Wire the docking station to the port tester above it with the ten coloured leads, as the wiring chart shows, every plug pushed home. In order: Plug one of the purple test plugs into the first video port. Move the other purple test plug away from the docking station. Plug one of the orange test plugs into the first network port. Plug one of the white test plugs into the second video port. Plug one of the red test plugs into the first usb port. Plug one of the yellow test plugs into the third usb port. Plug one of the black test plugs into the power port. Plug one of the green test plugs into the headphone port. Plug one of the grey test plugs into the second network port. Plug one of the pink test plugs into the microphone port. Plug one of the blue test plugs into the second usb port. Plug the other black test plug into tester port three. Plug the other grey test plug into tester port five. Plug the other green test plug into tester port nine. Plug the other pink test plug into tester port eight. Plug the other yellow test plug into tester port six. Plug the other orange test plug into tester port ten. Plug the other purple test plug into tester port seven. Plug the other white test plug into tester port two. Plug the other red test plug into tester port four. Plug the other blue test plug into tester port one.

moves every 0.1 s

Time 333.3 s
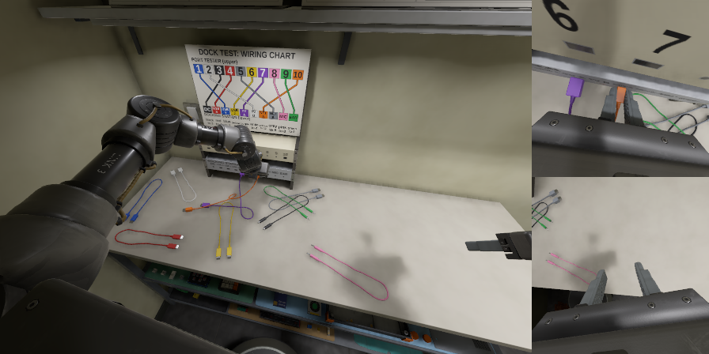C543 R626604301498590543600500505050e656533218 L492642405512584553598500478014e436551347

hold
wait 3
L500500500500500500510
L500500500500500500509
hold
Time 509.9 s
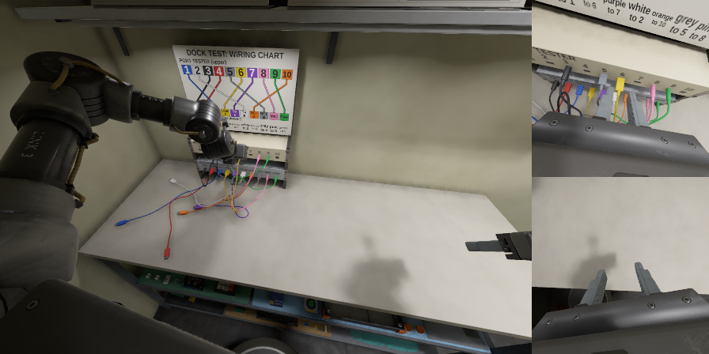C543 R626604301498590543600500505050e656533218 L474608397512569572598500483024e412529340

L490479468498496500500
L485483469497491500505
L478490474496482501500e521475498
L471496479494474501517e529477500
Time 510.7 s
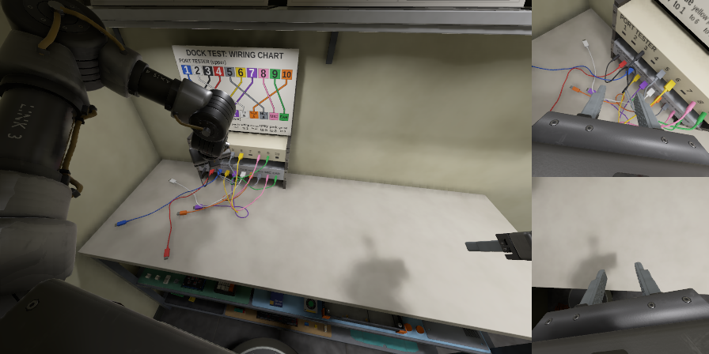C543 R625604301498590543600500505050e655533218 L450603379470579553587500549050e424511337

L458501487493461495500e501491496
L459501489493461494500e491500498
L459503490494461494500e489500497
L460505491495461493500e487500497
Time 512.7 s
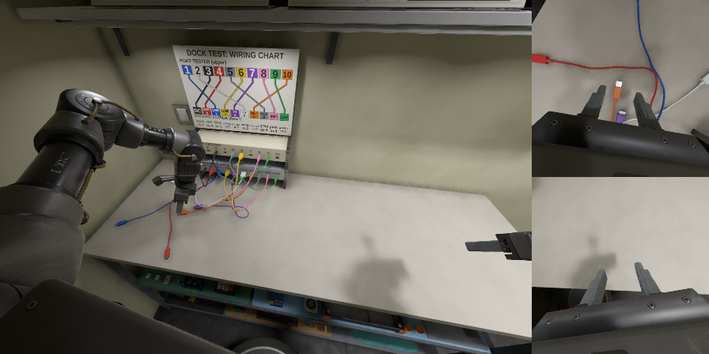C543 R626604301498590543600500505050e656533218 L414651368462592494484500599050e408546342

hold
hold
L500504499500500500474
L501509499
L503515499500499499500e501514501
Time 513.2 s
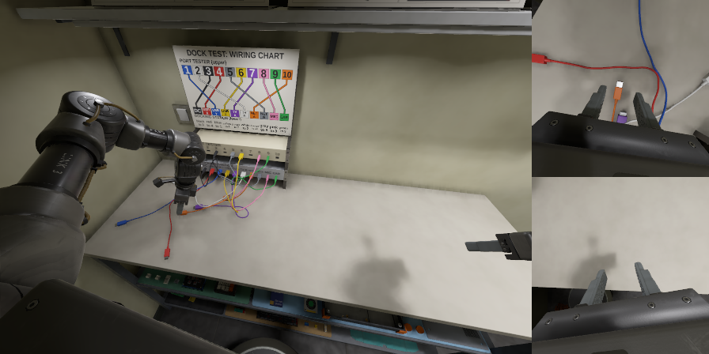C543 R626604301498590543600500505050e656533218 L414653368462592494484500599041e408547342

L503518499e499519500
L502518498e499518501
L501515499
L500510499
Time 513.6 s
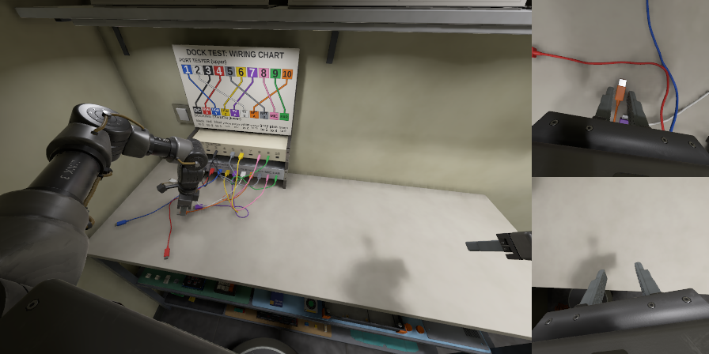C543 R626604301498590543600500505050e656533218 L415659367463593493483500599024e408553342

L500506500
hold
hold
hold
L500500499500500500476
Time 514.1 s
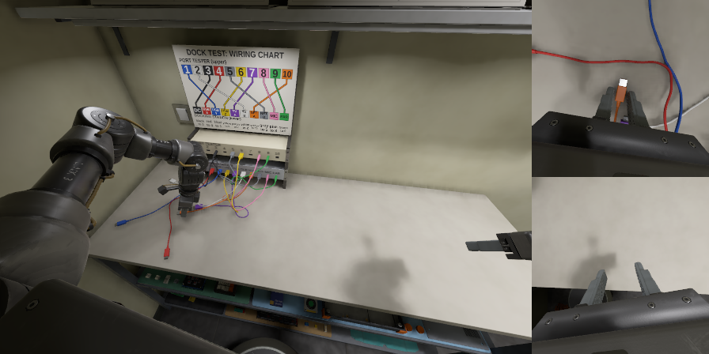C543 R626604301498590543600500505050e656533218 L415661368463593493483500599024e408555342

hold
L500500500
hold
hold
hold
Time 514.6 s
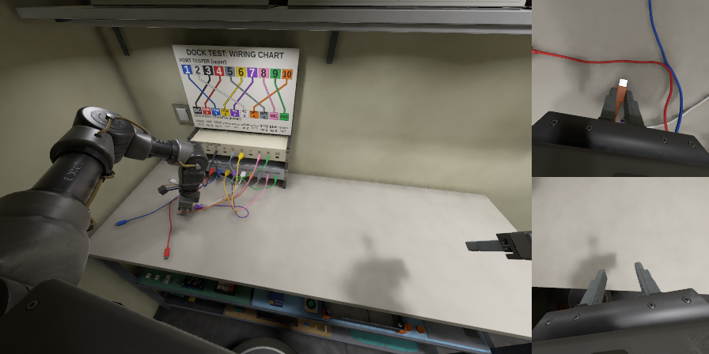C543 R626604301498590543600500505050e656533218 L415661368463593493483500599014e408555342

L500497499
L502493497500501500500
L508489492500505500500
L515486486500511500500
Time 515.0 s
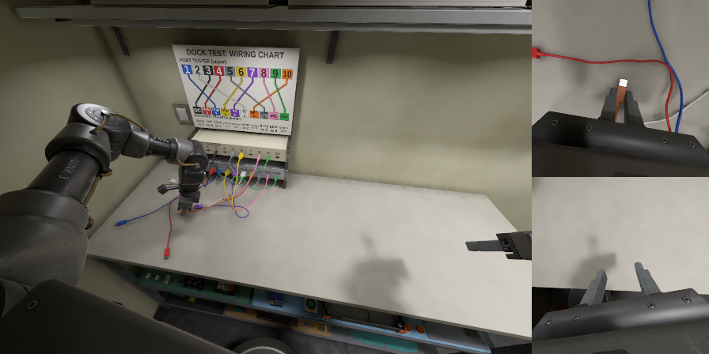C543 R626604301498590543600500505050e656533218 L417658365463593495488500599014e408553342

L523484477500517500500
L531484470500522500500
L538485466500526500500e517487505
L543487467500527500500e528489508
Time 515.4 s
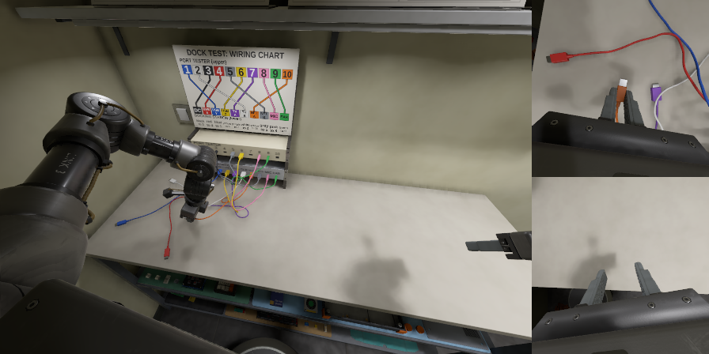C543 R626604301498590543600500505050e656533218 L431651353464593509521499598014e410548343

L547490471499528500500e538492510
L551492475499528500500
L555493479499529500500e559489508
L557493481500529500500e567488504
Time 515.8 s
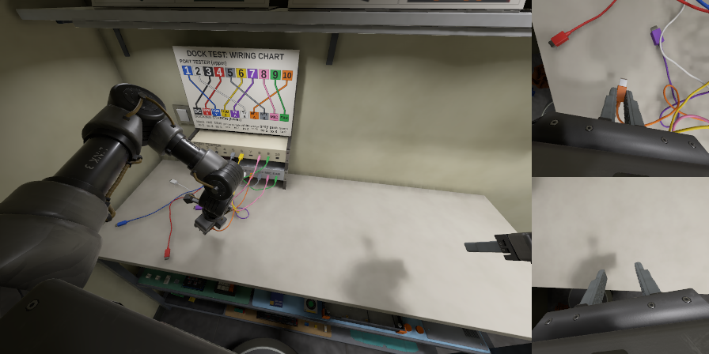C543 R626604301498590543600500505050e656533218 L452649343470593522559500581014e430544346

L556490485500528500500e559488500
L556487489500527500500
L554482497500526500500
L553477504500526500500
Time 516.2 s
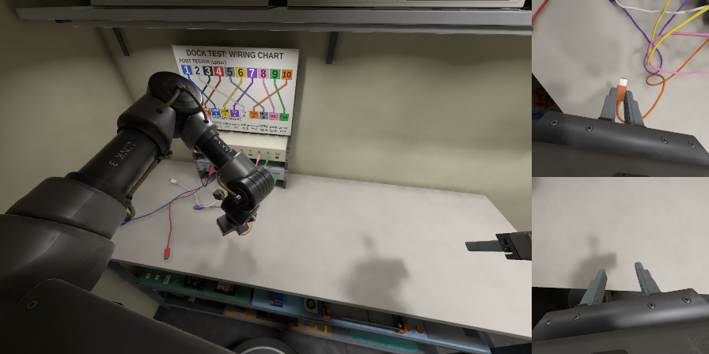C543 R626604301498590543600500505050e655533218 L475642339480593532585500552014e452539345

L551472510500525500500
L550469514500524499500
L547468517500523499500e508473492
L543470520500522500500
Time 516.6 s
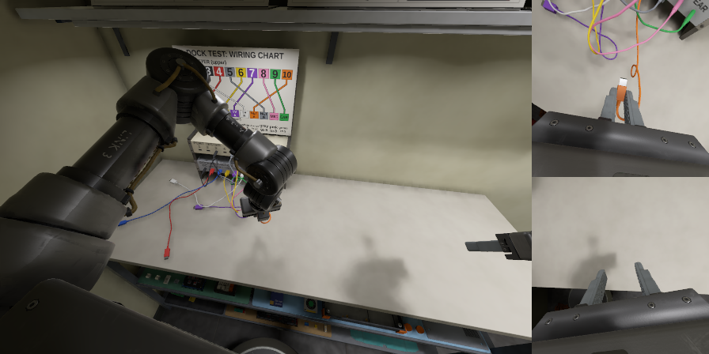C543 R626604301498590543600500505050e655533218 L496629345492593537598500520014e459529342

L534473526500520500500
L526475533500517499500
L515478542500513499500
L509480547500511499500
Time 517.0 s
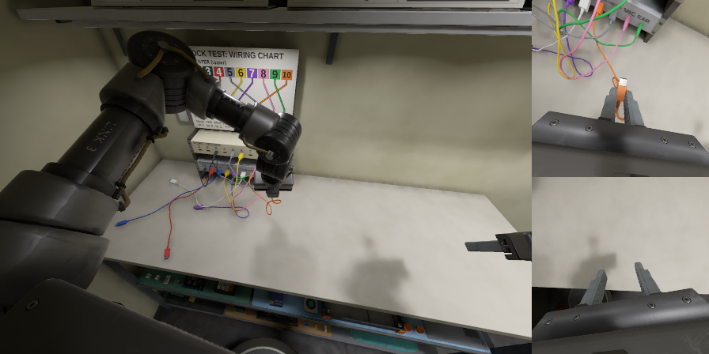C543 R626604301498590543600500505050e656533218 L506619360501593537600500497014e455523341

L505482549500510500500
L504483548500509500500
L504488545501507500500
L505495541501506499500
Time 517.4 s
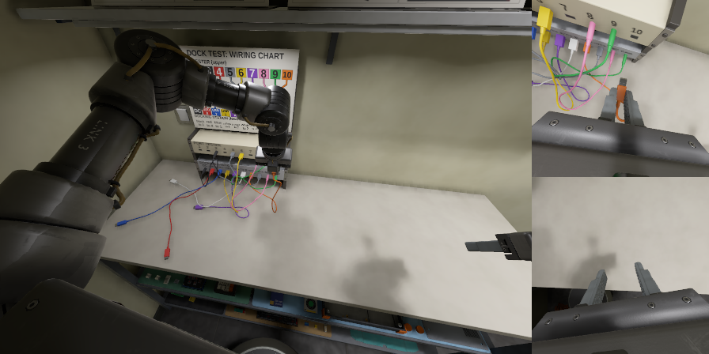C543 R626604301498590543600500505050e656533218 L508613380505593536599500486014e451523342

L505503535
L504507530501502500500
L503508522
L502507515
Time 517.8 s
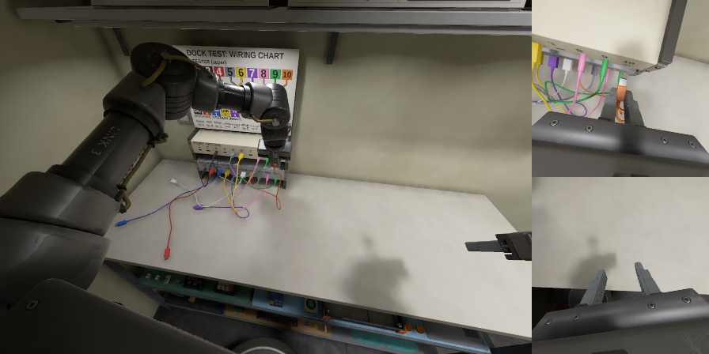C543 R626604301498590543600500505050e656533218 L510616391506593537599500483014e454527342

L501504507
L501501503
hold
hold
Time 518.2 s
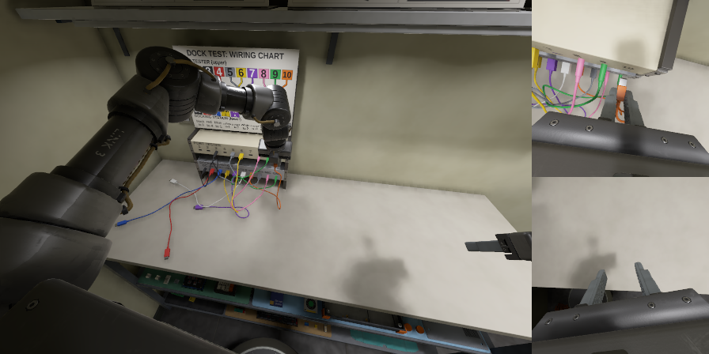C543 R626604301498590543600500505050e656533218 L510617393506593537599500483014e455529343

hold
L500500502
L501500505
L502500509
L502500512
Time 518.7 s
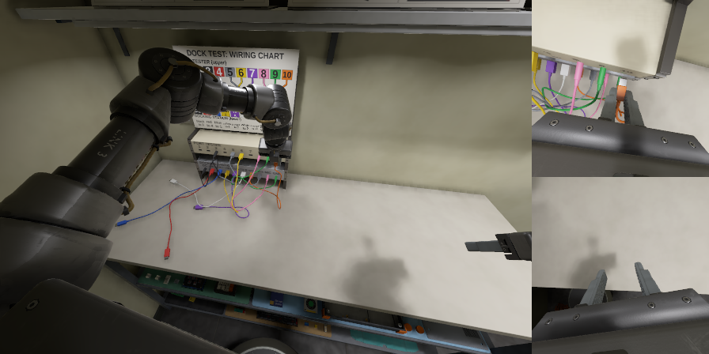C543 R626604301498590543600500505050e656533218 L511617395506593537599500483014e456529343

L502500512501500499500
L502500511
L501501512
L501501512501500500500
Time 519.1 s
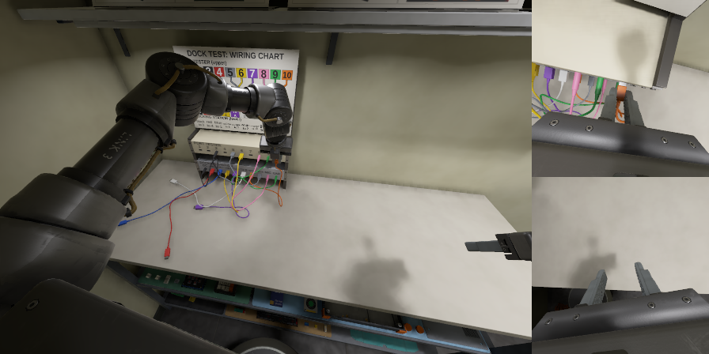C543 R626604302498590544600500505050e656533219 L512617399507593537598499483014e458531343

L501501512502500500500
L501501512
hold
hold
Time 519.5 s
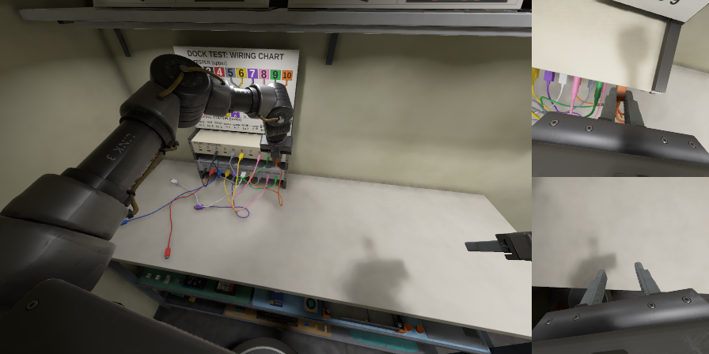C543 R626604302498590544600500505050e656533219 L512617401507593537598500482014e459532344

hold
L501501506
L500500503
L500500500500500500500
L500500498
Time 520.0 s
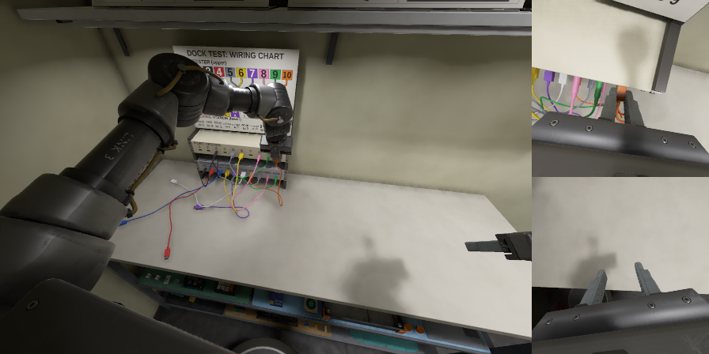C543 R626604301498590543600500505050e656533218 L512617399507593537598500482014e458531343

L500500498
hold
hold
L500500499499500500510
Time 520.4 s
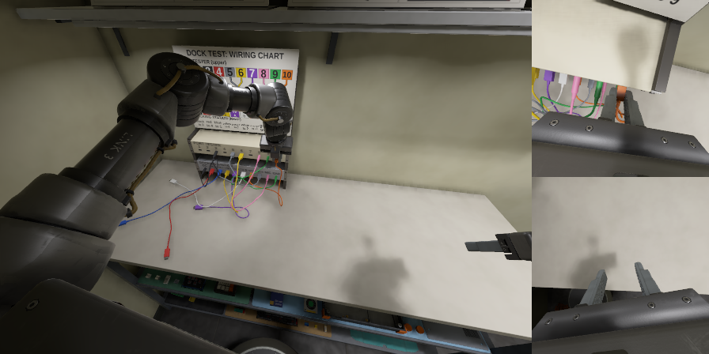C543 R626604301498590543600500505050e656533218 L512617399507593537598500483014e458531343

L500500500499500500509
hold
L500499500
L499497497
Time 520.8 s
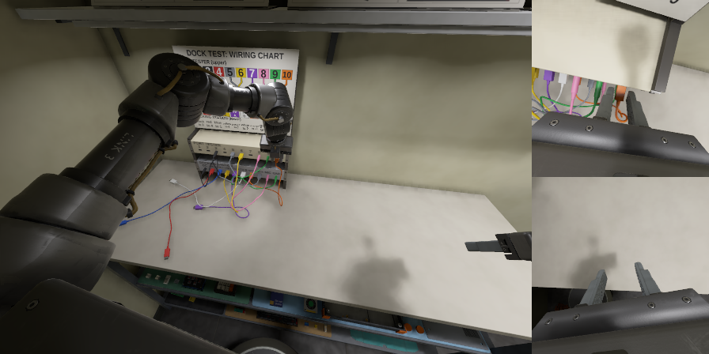C543 R626604301498590543600500505050e656533218 L512616399507593537598500482023e458531343

L499494494
L498490489
L497485483
L495480475
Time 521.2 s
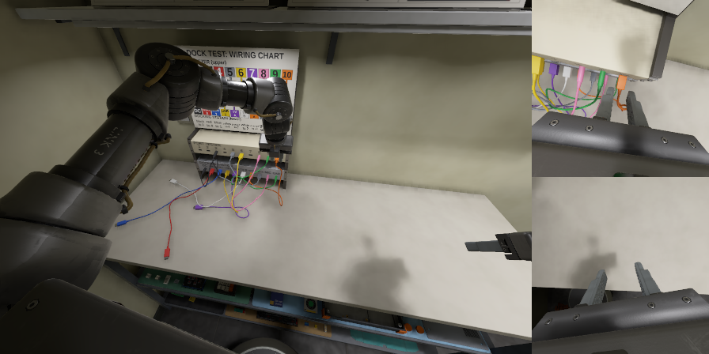C543 R626604301498590543600500505050e656533218 L511612394507593537598500482023e455527342

L492477469500499500500e483474494
L485479465500494500500
L475483464500488500509
L461490467499480500500
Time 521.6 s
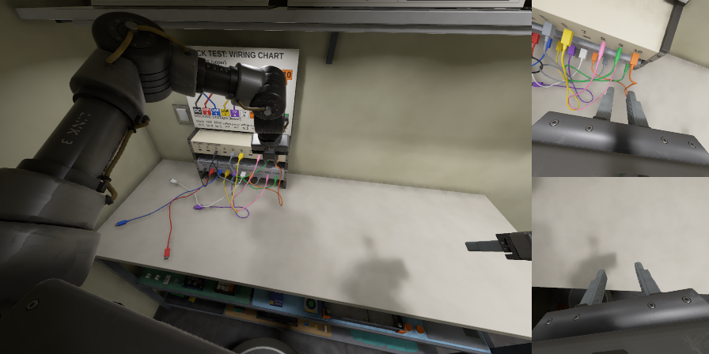C543 R626604301498590543600500505050e655533219 L503603379503592538600499494025e447517340

L448497472499471500522e475489497
L439502478499465500500e478484494
L433504481499461501505e481479490
L432502486499459501500e479485492
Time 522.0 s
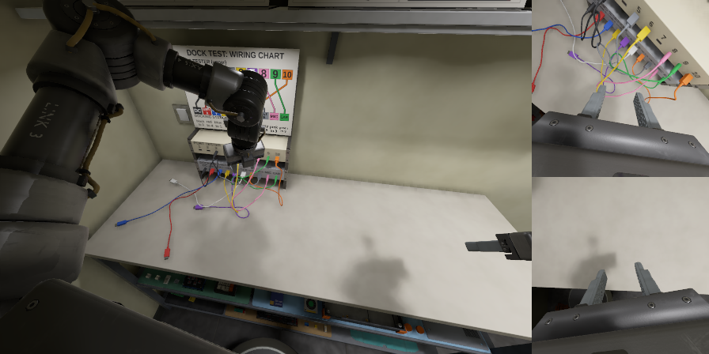C543 R626604301498590543600500505050e656533218 L478604371485593534590499543049e438511338

L432501491499458501500e475493495
L433502499499457500500e475494495
L434504504499458500500e476499496
L436508509500458500500e474508500
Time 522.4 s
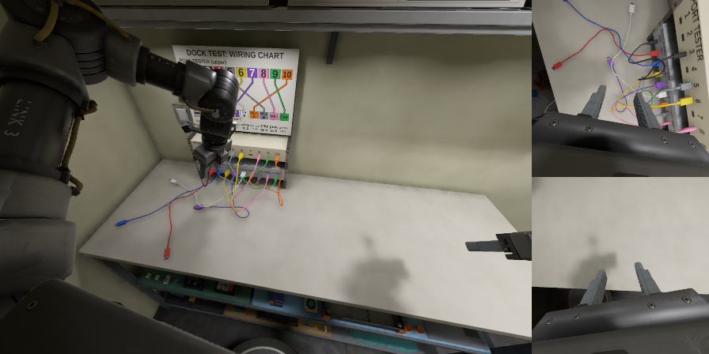C543 R626604301498590543600500505050e656533218 L450605371469593519550499587049e427508336

L440513510500460501500
L449521510499466501500
L459528509500473501500
L473533506500482500500
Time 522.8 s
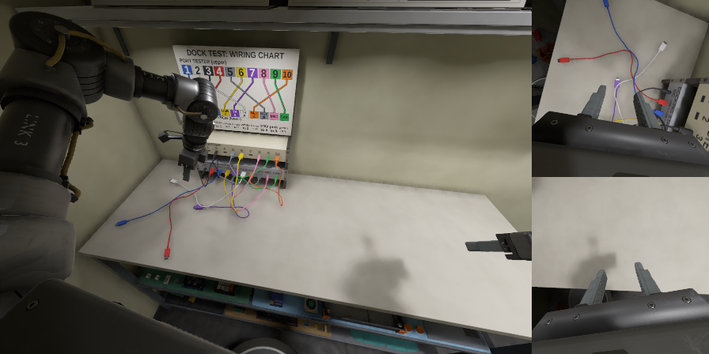C543 R626604301498590543600500505050e656533218 L430614375463593502506500600049e418517338

L486537503500490500500
L495539501
L499540500
L500541500501500500500
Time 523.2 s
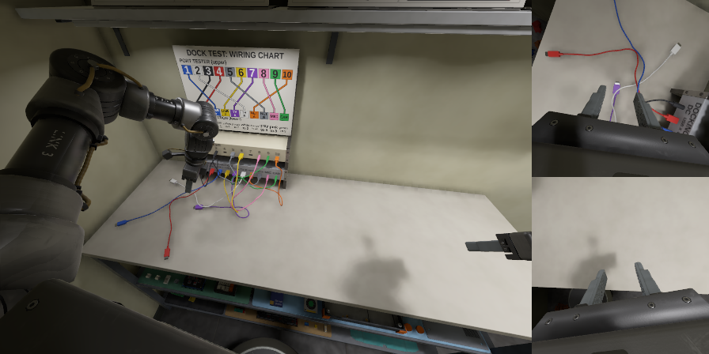C543 R626604301498590543600500505050e656533218 L428631375463593500500500600049e417529342

L500540500
L500538500
L500535500
L500527500
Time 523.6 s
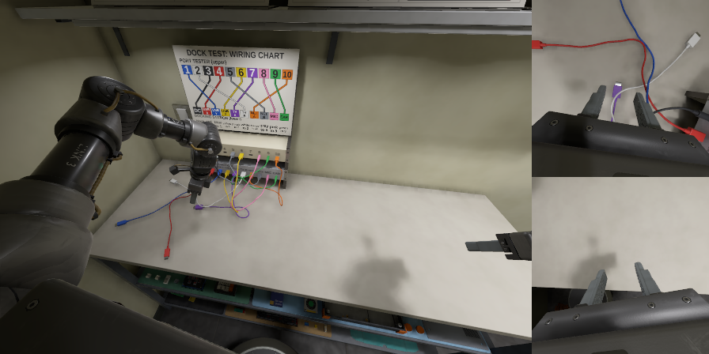C543 R626604301498590543600500505050e656533218 L428647375463593500500500600049e420541345

L501519500e499521502
L500511499e494515500
L499505499e494510499
hold
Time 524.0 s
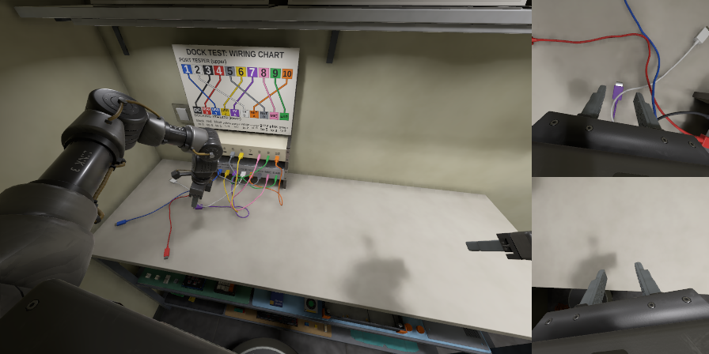C543 R626603301498590543600500505050e656533218 L428650375463593500500500600049e419546345

hold
hold
L500501500
hold
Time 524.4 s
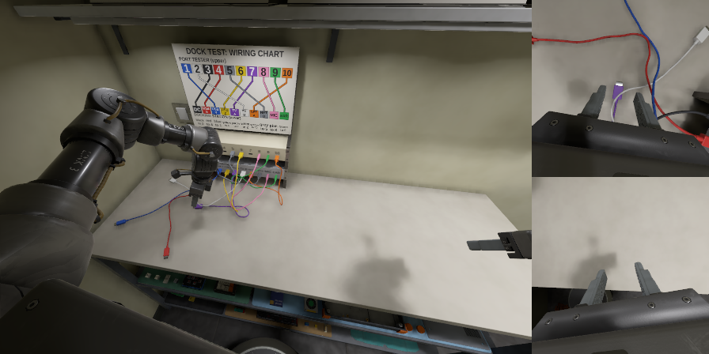C543 R626603301498590543600500505050e655533218 L428650375463593500500500600049e418546345

L498501500500500500477
L494502499500499500500
L489506498500497500500
L484510497499496500500
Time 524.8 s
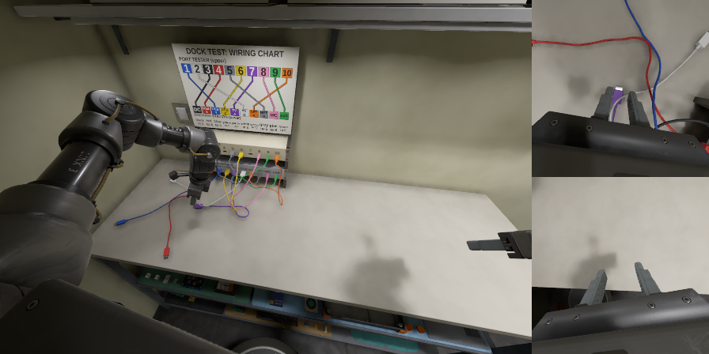C543 R626603301498590543600500505050e655533218 L425651375463593499497500600026e417547345

L485512497499497501500
L490513498500498501500
L496513500
L499513500
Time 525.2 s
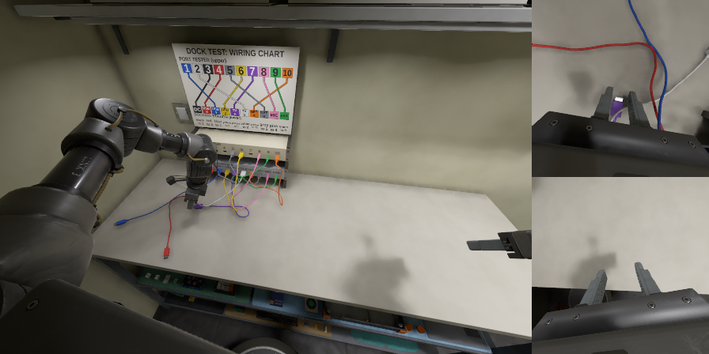C543 R626603301498590543600500505050e656533218 L421657374462593498495500600026e416551344

L502511500e501512501
L504509500e502512501
L508506500e504510501
L511503501e507505501
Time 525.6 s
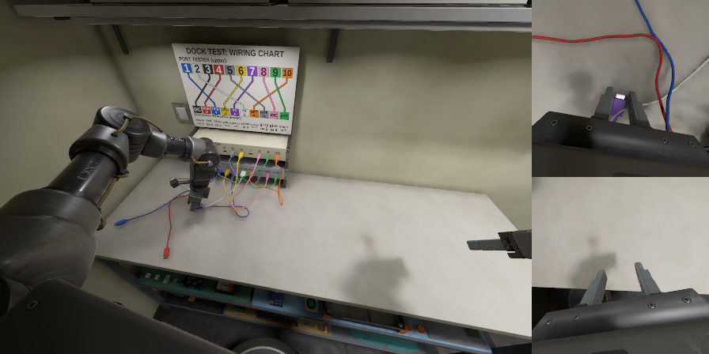C543 R626603301498590543600500505050e656533218 L424660374462593498495500600026e417556345

L512501500
L514500501
L512500500
L508500500
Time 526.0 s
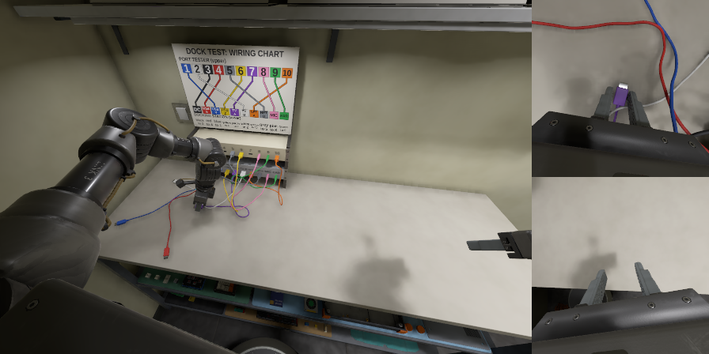C543 R626603301498590543600500505050e655533218 L429660375462593498495500600026e420557345

L504500500
hold
hold
L500500500500500500473
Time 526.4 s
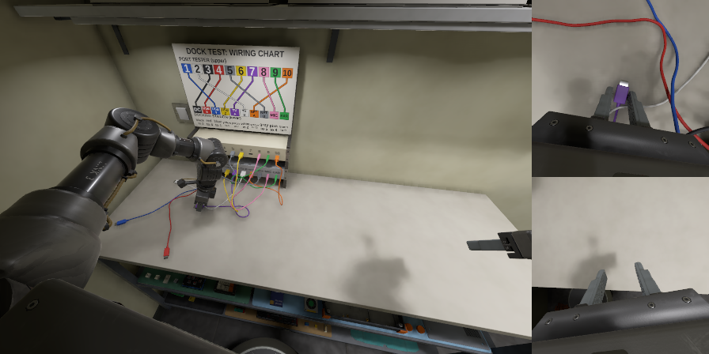C543 R626603301498590543600500505050e656533218 L429660375462593498495500600026e421557346

hold
hold
hold
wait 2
L500496500
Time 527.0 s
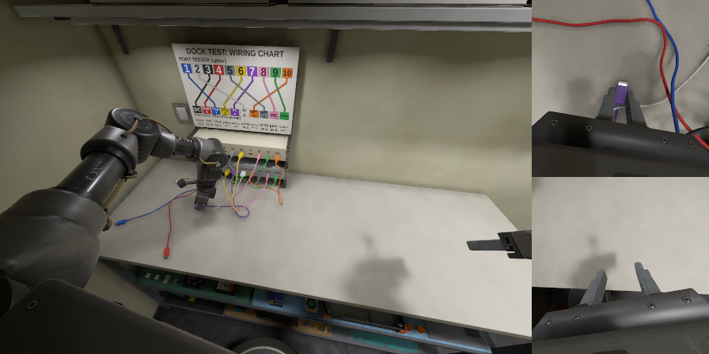C543 R626603301498590543600500505050e656533218 L429660375462593498495500600019e421557346

L499490500
L499481500
L500473500
L501467500
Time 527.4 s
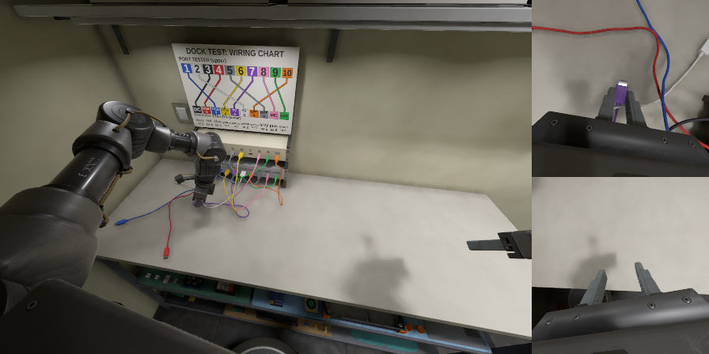C543 R626603301498590543600500505050e656533218 L429653375462593498495500600019e419552345

L500463500e493471497
L500460500e498466497
L500460500e500465496
L500460499e499468495
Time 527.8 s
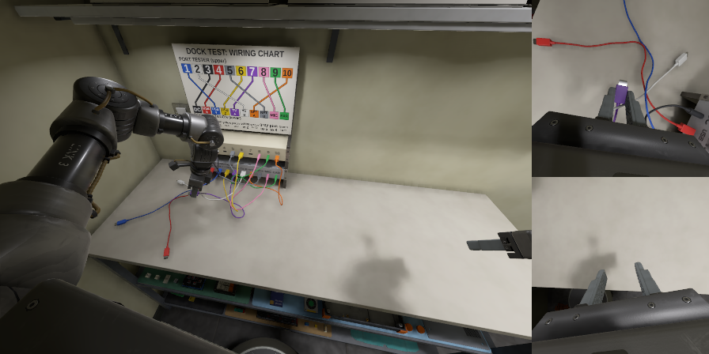C543 R626603301498590543600500505050e656533218 L429637375462593498495500600019e418539344

L500461499e500466493
L499460500e500467492
L499461500e500471492
L500464500e501473492
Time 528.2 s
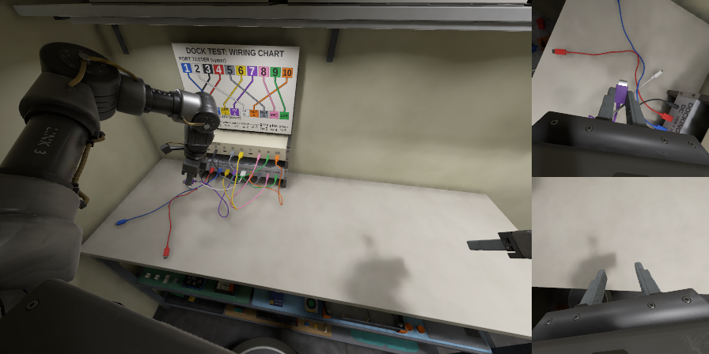C543 R626603301498590543600500505050e655533218 L429620375462593498495500600019e417526341

L500470500e504474492
L500479500e504481494
L500487500e502489496
L500494500
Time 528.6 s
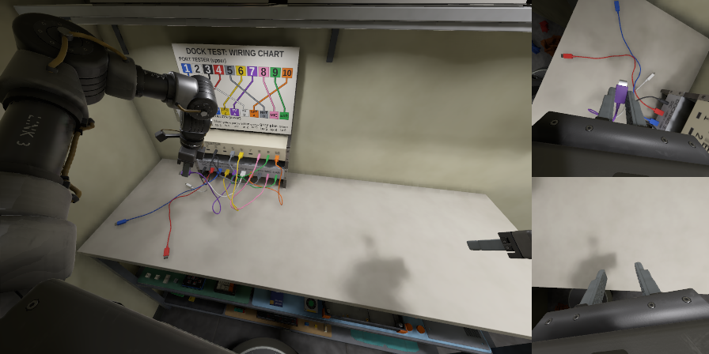C543 R626603301498590543600500505050e655533218 L429611375462593498495500600019e418518338

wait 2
L500500500
hold
L499501499
L497505498
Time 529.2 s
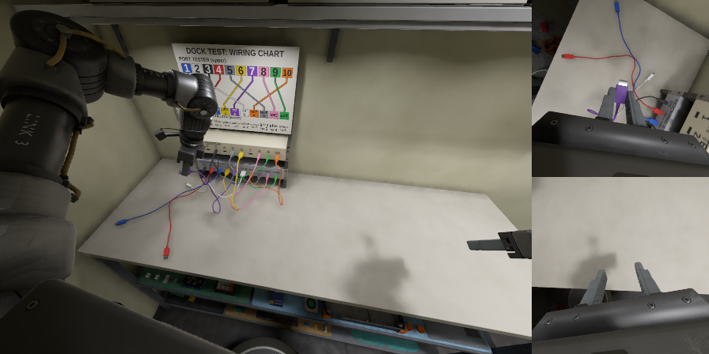C543 R626603301498590543600500505050e655533218 L429611375462593498495500600019e418517338

L494512496
L490520494
L486527491
L483533489
